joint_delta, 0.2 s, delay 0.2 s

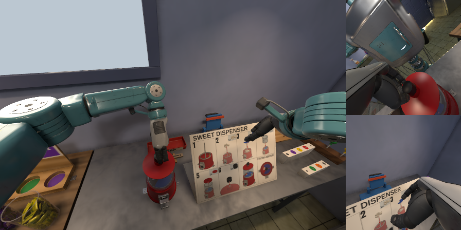R joints 110 70 -89 140 60 -92 122, 450 -273 312, 29 29 -91, 70 -72 0, 29, tips 16 17 124, 15 78 126, 7 44 74. L joints 99 16 -92 77 129 -95 -102, 421 43 233, 0 -3 -100, 96 28 0, 11, tips 10 -35 122, 20 -69 126, 4 -54 121. Torso joints 306. Base. Camera 157 -3 599, 82 0 -58, 0 -100 0

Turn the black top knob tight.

R501496501501501496504501t500500500m500500500 L499464500476473414394489t507481493i500520494m500500500
